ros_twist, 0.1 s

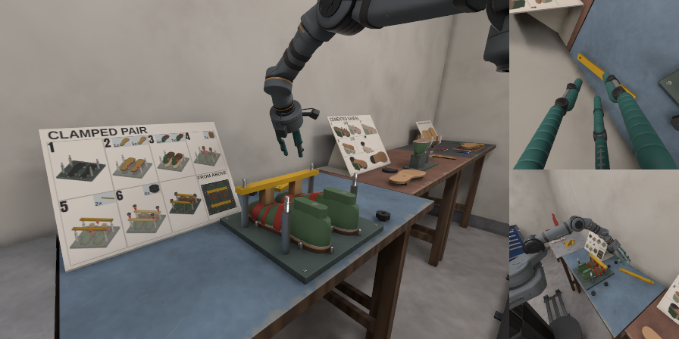R 744 -102 155, 30 -59 -75, -94 -3 -35, 49. Base. Camera 147 557 311, 76 -60 -26, -62 -79 0

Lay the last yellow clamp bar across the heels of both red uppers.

twist: {linear: {x: 0.098, y: -0.132, z: -0.166}, angular: {x: -0.07, y: -0.03, z: 0.29}}
gripper: {position: 0.049}
cmd_vel: {linear: {x: 0.000, y: 0.000}, angular: {z: 0.00}}
